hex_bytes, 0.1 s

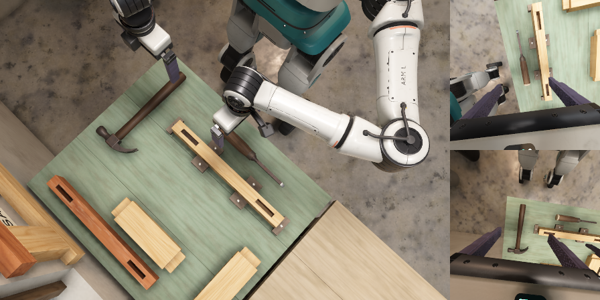R -170 863 413, 0 100 0, 72 0 -69, 128. L 38 930 266, 0 100 0, -72 0 -70, 128. Base. Camera 1144, 0 98 21, 100 0 0

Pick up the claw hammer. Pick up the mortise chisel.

8008008008008008000007FE7FF8057F78087C5000800800800
